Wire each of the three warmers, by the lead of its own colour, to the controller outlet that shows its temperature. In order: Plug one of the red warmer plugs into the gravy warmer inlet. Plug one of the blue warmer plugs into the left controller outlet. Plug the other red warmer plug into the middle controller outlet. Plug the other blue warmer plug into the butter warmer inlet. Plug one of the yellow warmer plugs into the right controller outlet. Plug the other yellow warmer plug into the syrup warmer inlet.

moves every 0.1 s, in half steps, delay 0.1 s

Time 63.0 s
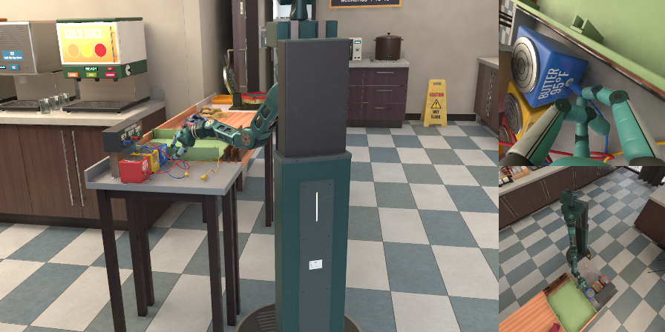C518 R407659767439578514576562482017t500529604i508505649m490506651e500623708

hold
R493498501
hold
R493498501
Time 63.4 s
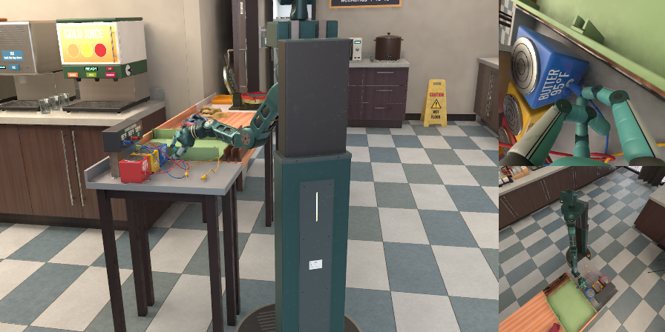C518 R406659767439578514576562482017t500529604i508505649m490506651e500623708

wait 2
R488498503
R480498504
R473498505
R473500505
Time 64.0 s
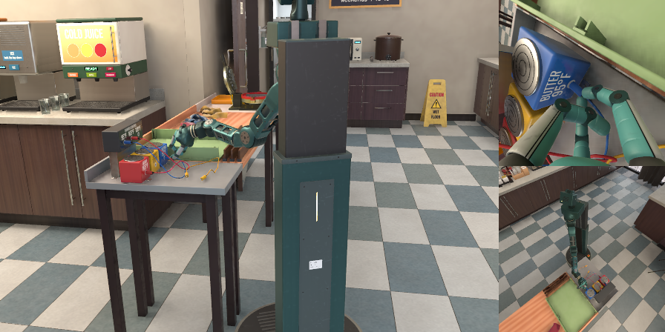C518 R405659768440579513576562482017t500529604i508505649m489506651e498621709

R471500506502500501500
R471500506t500499499
R471500506
R473498505
